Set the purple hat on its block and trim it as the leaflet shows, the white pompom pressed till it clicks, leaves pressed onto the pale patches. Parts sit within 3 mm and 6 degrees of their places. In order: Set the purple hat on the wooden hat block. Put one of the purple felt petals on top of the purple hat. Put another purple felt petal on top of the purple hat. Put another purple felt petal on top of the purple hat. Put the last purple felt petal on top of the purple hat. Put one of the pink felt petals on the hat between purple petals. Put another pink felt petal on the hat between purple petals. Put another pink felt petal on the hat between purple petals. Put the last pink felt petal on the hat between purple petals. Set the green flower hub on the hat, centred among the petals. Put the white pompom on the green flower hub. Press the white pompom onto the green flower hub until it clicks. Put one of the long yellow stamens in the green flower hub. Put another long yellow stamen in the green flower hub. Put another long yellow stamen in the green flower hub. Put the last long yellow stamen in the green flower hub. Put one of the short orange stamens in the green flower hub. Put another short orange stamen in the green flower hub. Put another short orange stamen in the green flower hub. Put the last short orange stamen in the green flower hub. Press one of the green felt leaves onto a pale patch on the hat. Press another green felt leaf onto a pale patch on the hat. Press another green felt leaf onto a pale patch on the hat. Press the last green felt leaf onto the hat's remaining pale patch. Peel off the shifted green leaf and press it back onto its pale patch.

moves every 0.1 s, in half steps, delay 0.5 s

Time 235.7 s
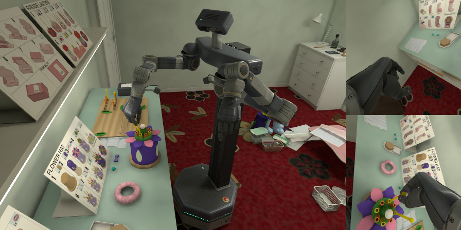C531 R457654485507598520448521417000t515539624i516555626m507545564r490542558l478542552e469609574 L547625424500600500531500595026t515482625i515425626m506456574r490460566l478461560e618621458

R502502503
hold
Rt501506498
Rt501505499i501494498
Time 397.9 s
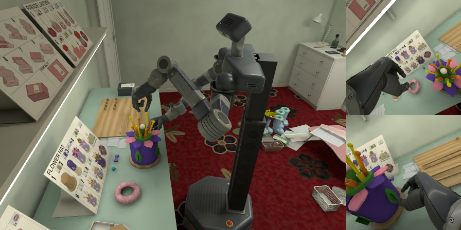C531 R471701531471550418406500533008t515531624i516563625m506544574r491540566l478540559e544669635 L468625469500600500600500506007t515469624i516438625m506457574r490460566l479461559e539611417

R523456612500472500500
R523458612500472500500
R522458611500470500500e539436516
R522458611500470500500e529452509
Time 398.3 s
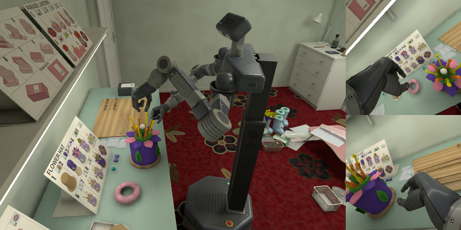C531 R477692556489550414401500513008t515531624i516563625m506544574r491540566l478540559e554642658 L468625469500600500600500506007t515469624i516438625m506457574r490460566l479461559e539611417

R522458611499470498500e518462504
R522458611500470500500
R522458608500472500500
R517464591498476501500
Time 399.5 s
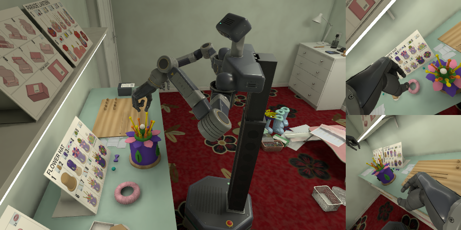C531 R490669618534550420408500460008t515531624i516563625m506544574r491540566l478540559e567616665 L468625469500600500600500506007t515469624i516438625m506457574r490460566l479461559e539611417

R500500497
hold
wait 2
B500500503
B502499510
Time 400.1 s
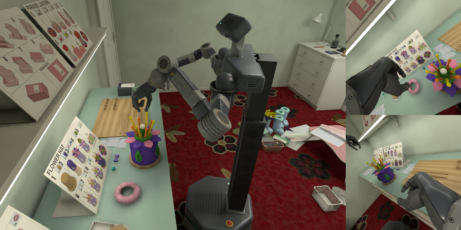C531 R490669618535550421408500460008t515531624i516563625m506544574r491540566l478540559e566616665 L468625469500600500600500506007t515469624i516438625m506457574r490460566l479461559e539611417

B505498520
B507498531
B509497541
B511497550
B513496558
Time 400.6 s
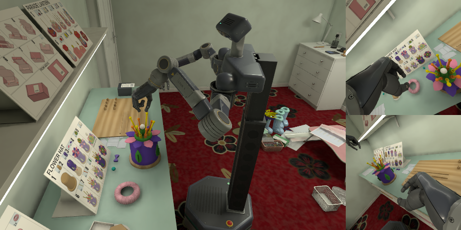C531 R489669617536550421409500459008t515531624i516563625m506544574r491540566l478540559e564616665 L469625468500600500600500507007t515469624i516438625m506457574r490460566l479461559e540611417

B514496564
B515496569
B516496573
B516495576
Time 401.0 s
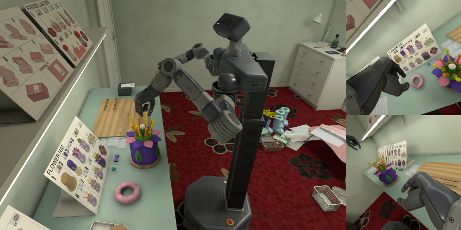C531 R478669608544550425414500450008t515531624i516563625m506544574r491540566l478540559e551616664 L473625457500600500599500517007t515469624i516438625m506457574r490460566l479461559e547611415

B517495577
B517495576
B516495574
B515496570
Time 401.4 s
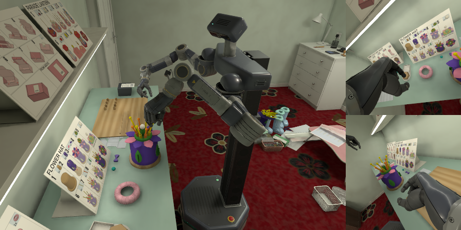C531 R457669582560550437428500431008t515531624i516563625m506544574r491540566l478540559e513616653 L487625435500600499592500540007t515469624i516438625m506457574r490460566l479461559e572611411

B514496564
B512496558
B511497550
B509497541
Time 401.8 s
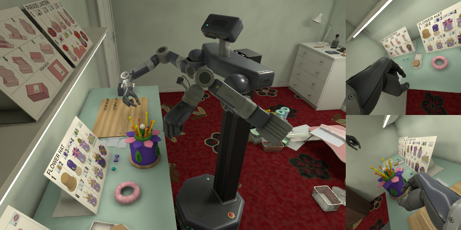C531 R443669553573550453446500416008t515531624i516563625m506544574r491540566l478540559e480616635 L507625417500600500580500560007t515469624i516438625m506457574r490460566l479461559e595611413

B507498532
B505498522
B502499510
hold
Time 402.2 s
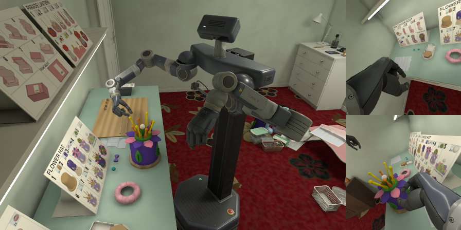C531 R437669528581550467463500407008t515531624i516563625m506544574r491540566l478540559e459616615 L525625406500600500567500574007t515469624i516438625m506457574r490460566l479461559e612611419

hold
hold
hold
R506500501t500499500i499501501
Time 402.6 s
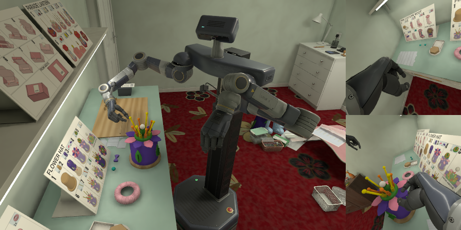C531 R436669518583550473469500405008t515531624i516563625m506544574r491540566l478540559e452616607 L532625403500600500562500578007t515469624i516438625m506457574r490460566l479461559e618611422

R536500506
R561506512
R540528520
R497554520
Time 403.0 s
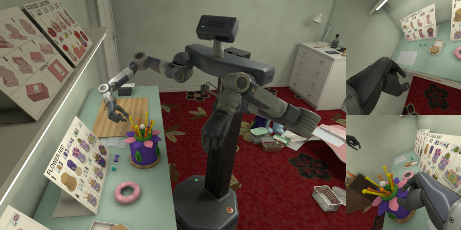C531 R436669519582550473469500405008t515531624i516563625m506544574r491540566l478540559e452616607 L532625403500600500562500578007t515469624i516438625m506457574r490460566l479461559e618611422

R448576501500498500500
R419586478
R431596456
R459602444501498502500
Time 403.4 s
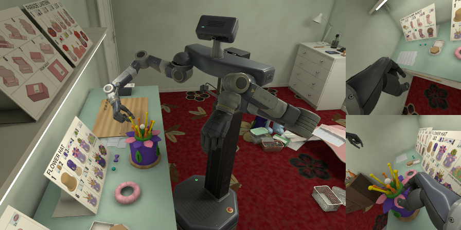C531 R445672521582550473469500405009t515530624i515564626m506544574r491540566l478540559e455616612 L533625403500600500562500578007t515469624i516438625m506457574r490460566l479461559e618611422

R490588445
R512566456
R514536475 L505498504
hold
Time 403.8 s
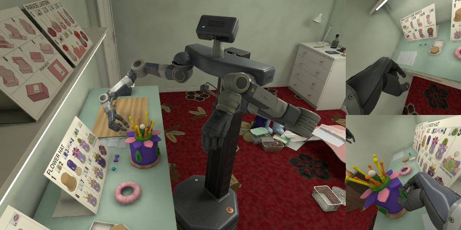C531 R431691517583549474470500405009t515530624i515564626m506544574r491540566l478540559e448632598 L532625403500600500562500578007t515469624i516438625m506457574r490460566l479461559e618611421

hold
hold
hold
hold
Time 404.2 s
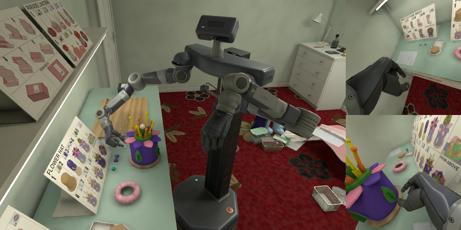C531 R431706507583550475471500404009t515530624i515564626m506544574r491540566l478540559e447643585 L533625403500600500562500578007t515469624i516438625m506457574r490460566l479461559e618611422

hold
R501496502
hold
hold
hold
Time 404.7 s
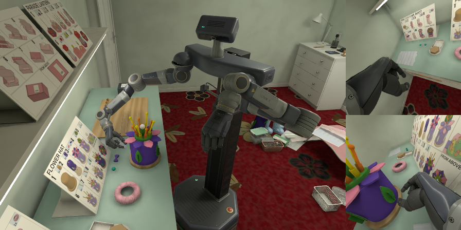C531 R430706507583550474470500404009t515530624i515564626m506544574r491540566l478540559e447643585 L532625403500600500562500578007t515469624i516438625m506457574r490460566l479461559e618611422

R515502504499500498500
R528502507496502498500
R528502504
R524500499
R521498495
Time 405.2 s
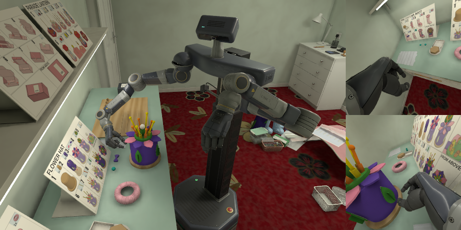C531 R430706507583550474470500404009t515530624i515564626m506544574r491540566l478540559e447643585 L532625403500600500562500578007t515469624i516438625m506457574r490460566l479461559e618611422

R516498495
R512500499
R506500501
hold
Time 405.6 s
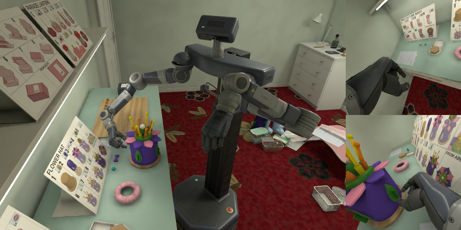C531 R436706508583549473470499405009t515530624i515564626m506544574r491540566l478540559e448643590 L532625403500600500562500578007t515469624i516438625m506457574r490460566l479461559e618611422

Rt501505500i501494500
Rt500506500i501493500
Ri501493500
Rt500505500
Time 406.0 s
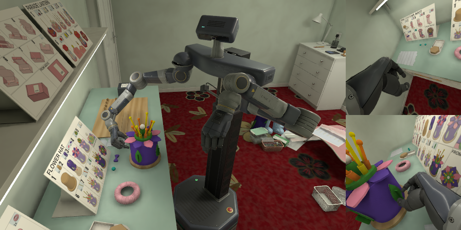C531 R438707507583549473470499405009t515530624i515564626m506544574r491540566l478540559e448643591 L532625403500600500562500578007t515469624i516438625m506457574r490460566l479461559e618611422

Rt501503499i501495498m500500499r499500499l501500499
Rt500502500i500499499m499500500r499500500l501500500
hold
R504498499i500499500
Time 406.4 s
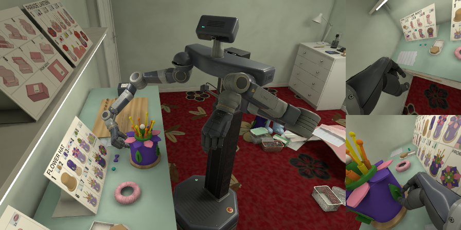C531 R438706507583549473470499405002t515534625i516559626m506544574r491540566l478540559e448643591 L532625403500600500562500578007t515469624i516438625m506457574r490460566l479461559e618611422

R507498500t500502499i500498499m501500499r500500499l500500499
R509498498t500503499i500497499m501500498r500501498l500500498
R509500498m501500497
Rr500501498
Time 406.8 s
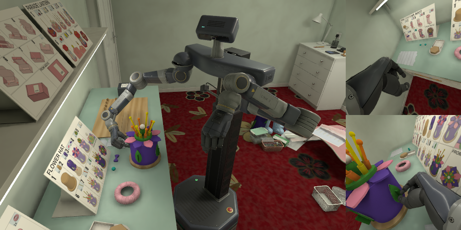C531 R438707507583549473470499405000t515537625i516556625m506544574r490540566l479540559e448643591 L532625403500600500562500578007t515469624i516438625m506457574r490460566l479461559e618611422

Rm500500498l500500499
R506498501
Rr500500499
hold
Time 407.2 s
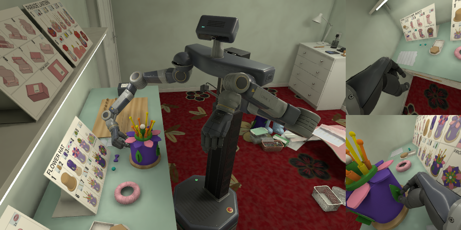C531 R439706506583549473470499405000t514538624i516555625m506544573r490540565l479540558e448642592 L532625403500600500562500578007t515469624i516438625m506457574r490460566l479461559e618611422

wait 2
R500498503
R495498504t502506498i501494498m500500499r500500499l501500499
R492500503t502509497i502490497m500500497r500500497l501501498
R491500504l501501498
R489498505m500500497r500500497l500501498
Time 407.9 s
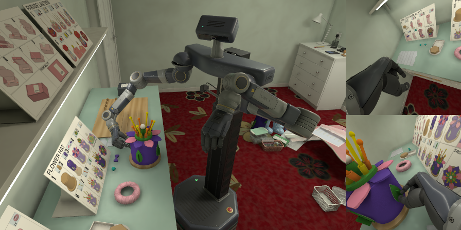C531 R439706506583549473469499405000t514538624i516555625m507544570r490541563l478540557e448642592 L532625403500600500562500578007t515469624i516438625m506457574r490460566l479461559e618611422

R489498505i501492497m500500497r500501497l500500498
R483500507t501506498i500494498m500500497l500500498
R476500508t501505499i500495499m500501498l500501498
R471498511t501504499i500496499l500501499
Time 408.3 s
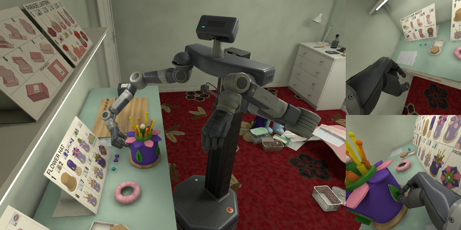C531 R438706507583549473470499405000t515539624i517554625m507544568r490541560l479540555e448643591 L533625403500600500562500578007t515469624i516438625m506457574r490460566l479461559e618611422

R473498510t501503499i501497499m500500501r500500501l500500501
R485498506t501502499i500498499m500499502r500500502l501499502
Ri500499499m500499503r500500503l501499503
Rt501501500m500499504r500500503
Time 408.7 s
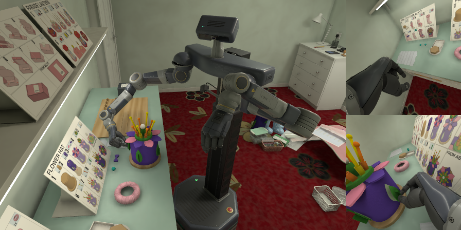C531 R434707508583549473470499405000t515539624i516554625m507544565r490542558l478541553e448643590 L532625403500600500562500578007t515469624i516438625m506457574r490460566l479461559e618611422

Ri500499500r500499503l500499502
Rt501505499i501495499r500499501
R501500502t501507498i501494498m500501498r500500498l500500499
R509500498t501505498i501495498
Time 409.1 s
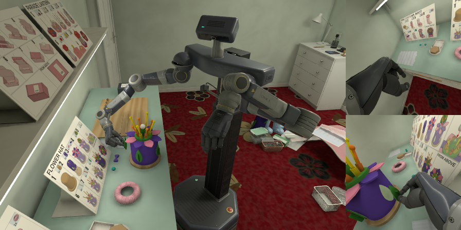C531 R429706510583549473470499405000t515538624i516554625m507544566r490542559l479541554e447644586 L532625403500600500562500578007t515469624i516438625m506457574r490460566l479461559e618611422

R525498494502502499500t500504499i500497499
R531496492t500502499i500498499m500500501r500500501
R528496491l501500501
R524496492500502500500t500502500
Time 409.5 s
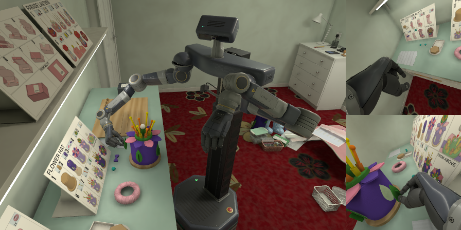C531 R429706510583549473470499405000t515538624i516554625m507543569r490541562l478540556e447644586 L532625403500600500562500578007t515469624i516438625m506457574r490460566l479461559e618611422

R518498497t501504499i501496499m500500501r500500501
R513500498t501508498i501493498m500500499r500500499
R513500498t501507498m500500498r500501498l500501498
R514498499t501505499i501495499m500500497
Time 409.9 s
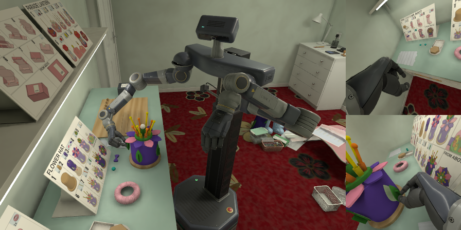C531 R435706508583549473469500405000t515538624i516554625m507544568r490541561l479540555e448643590 L532625403500600500562500578007t515469624i516438625m506457574r490460566l479461559e618611422

R513498498t500503499i500497499m500500499l500500499
R512498499t500502499i500498499m500500501r500500501l500499501
Rm500500502r500499502
R509500498t501501500i500498500m500500503l500499502
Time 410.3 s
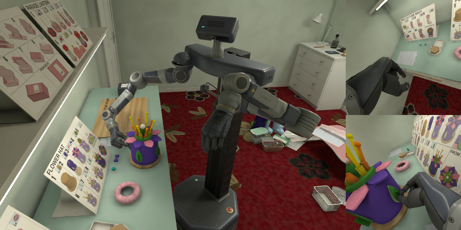C531 R438706507583548472468500405000t515539624i516553625m507544568r490541560l479540555e448642592 L532625403500600500562500578007t515469624i516438625m506457574r490460566l479461559e618611422

Ri500498500r500499502
Rt501503499i500498499
Rt501502499l501500501
Rt501502500m500499501
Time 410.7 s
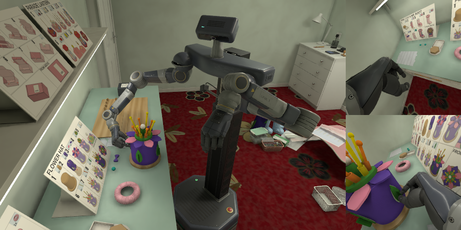C531 R439706507583549472468500405000t514538624i516554625m507544567r490542560l479540554e449642593 L532625403500600500562500578007t515469624i516438625m506457574r490460566l479461559e618611422

Rt501501500i500499500r500500501
Rt501506499i501494499
R504500499t502505499i501495499m500500498r499501499l500501499
R503500500t501502499i501497499m500500499r500500499l500500499
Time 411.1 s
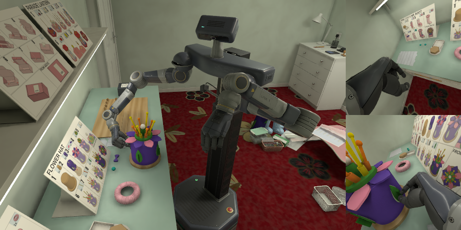C531 R439706506582549471468500405000t515538624i516554625m507544570r490541562l478539556e449642593 L532625403500600500562500578007t515469624i516438625m506457574r490460566l479461559e618611422

R503500500500500500500t500500499i500500499m500500501l500499500
Rt500498500i500502500m500500501r500499501l500499501
Rt499497500i499504500
Rt500496500i499505500
Rt500494500i499507500m500500501
